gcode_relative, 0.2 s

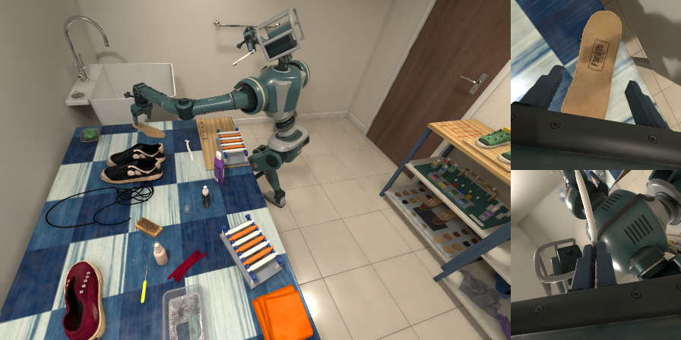R 332 -115 1125, -69 68 -23, -14 -44 -89, 5. L 565 545 799, 25 4 -97, 18 -98 0, 82. Base. Camera -632 1085 1594, 40 -60 -69, -77 -63 10

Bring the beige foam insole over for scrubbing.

T1 G91 G1 X0.0 Y0.0 Z0.0 A0.0 B0.0 C0.0 S0.0
T2 G91 G1 X6.4 Y0.8 Z-23.4 A-0.1 B-0.2 C-0.2 S81.7
